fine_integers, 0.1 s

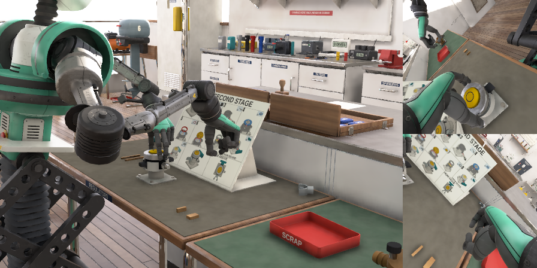R 398 -345 157, -1 -1 -100, 97 26 -2, 5, tips 17 32 106, 18 62 108, 7 43 74, -10 40 66, -21 39 59. L 403 -2 92, 1 1 -100, 17 99 1, 92, tips 15 7 124, 24 -100 125, 7 -101 125, -10 -42 64, -21 -39 58. Base. Camera -433 -1445 545, 56 80 -23, 82 -57 1
39840,-34529,15743,-19135,-24869,280,503,1748,3235,10610,1787,6154,10795,658,4322,7359,-1012,4022,6626,-2112,3898,5937,40264,-171,9216,2674,31191,121,9239,1475,688,12419,2371,-10006,12530,672,-10097,12512,-986,-4159,6394,-2125,-3883,5847,0,0,0

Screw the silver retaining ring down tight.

39861,-34582,15702,-19135,-24867,285,508,1756,3212,10595,1778,6125,10790,654,4332,7380,-1018,4042,6558,-2082,3886,5942,40280,-277,9140,-1375,31212,82,9274,1503,700,12415,2385,-10040,12552,669,-10124,12507,-988,-4156,6466,-2086,-3895,5898,-4,9,3
